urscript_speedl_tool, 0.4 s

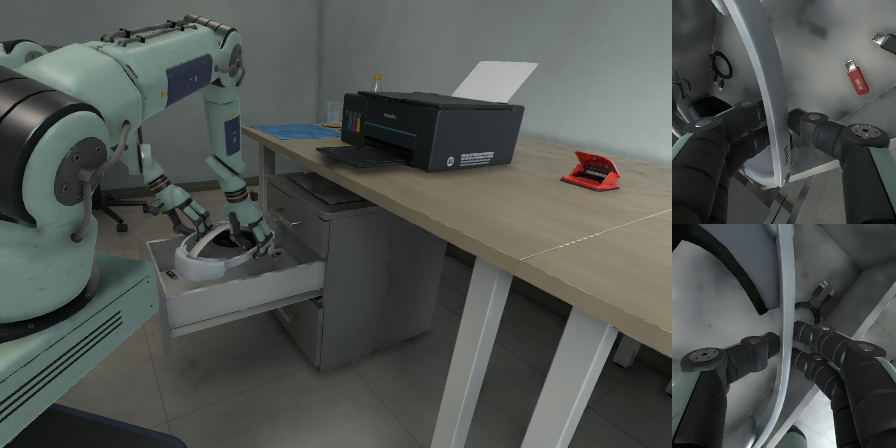R -206 521 1012, 22 96 16, 91 -14 -39, 4, tips 0 -14 176, 15 14 178, -15 12 177. L -395 521 1091, 54 84 4, -80 50 32, 5, tips 0 14 175, 15 -11 176, -15 -17 175. Camera 673, 3 38 92, 100 -7 0

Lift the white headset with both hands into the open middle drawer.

speedl(in_tool([-0.014, -0.009, 0.136, 0.00, 0.00, 0.00]), a=5) # right
rq_move(255) # right
set_thumb([0.000, 0.000, 0.000]) # right
set_index([0.000, 0.000, 0.000]) # right
set_middle([0.000, 0.000, 0.000]) # right
speedl(in_tool([0.013, 0.059, 0.123, 0.00, 0.00, 0.00]), a=5) # left
rq_move(254) # left
set_thumb([0.000, 0.000, 0.000]) # left
set_index([0.000, 0.000, 0.000]) # left
set_middle([0.000, 0.000, 0.000]) # left
